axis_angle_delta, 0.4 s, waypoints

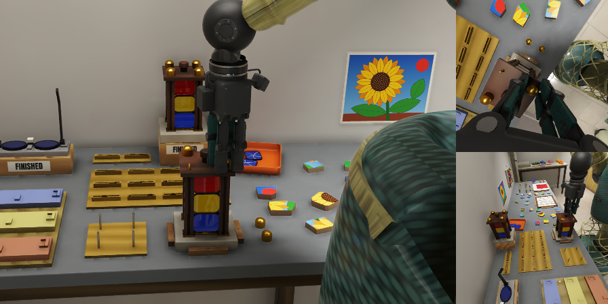R 521 197 974, 0 0 -100, -98 -20 0, 24. Base. Camera -481 383 1426, 90 -17 -40, -17 -98 3

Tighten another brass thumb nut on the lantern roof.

position: 0.1 -0.1 1.6; rotation: 0.00 0.00 1.00 6.5
base: 0.1 0.0 0.0
